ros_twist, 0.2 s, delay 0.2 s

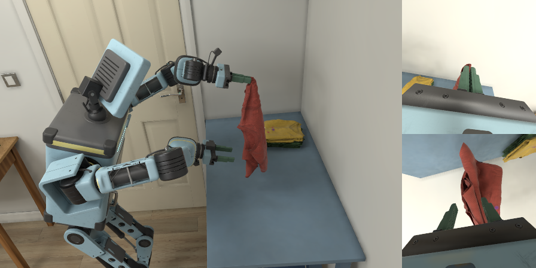R 576 40 240, 95 7 -30, -7 100 3, 56. L 663 75 566, 96 -1 -27, -1 -100 0, 3. Base. Camera 556 -1100 1157, -7 82 -57, 99 0 -11

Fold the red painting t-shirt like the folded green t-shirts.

right_twist: {linear: {x: 0.002, y: -0.002, z: 0.000}, angular: {x: 0.00, y: 0.00, z: 0.00}}
right_gripper: {position: 0.056}
left_twist: {linear: {x: 0.000, y: 0.000, z: 0.000}, angular: {x: 0.00, y: 0.00, z: 0.00}}
left_gripper: {position: 0.006}
cmd_vel: {linear: {x: 0.000, y: 0.000}, angular: {z: 0.00}}
